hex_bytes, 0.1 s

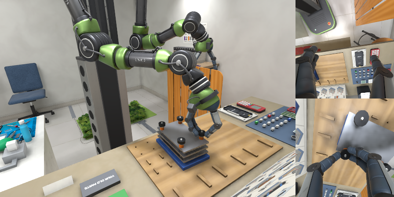R 158 324 487, 0 100 0, -79 0 62, 16, tips 0 -17 144, 12 15 145, -12 16 146. L 273 208 889, 0 100 0, 97 0 26, 126, tips 0 75 145, 12 -74 147, -12 -74 147. Base. Camera 429, -2 37 93, 100 7 0

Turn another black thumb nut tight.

7F47FC8088007FF946FEF80081B8038007E97F88007DE7FA800800800800800800000800800800800800800800800800800800800
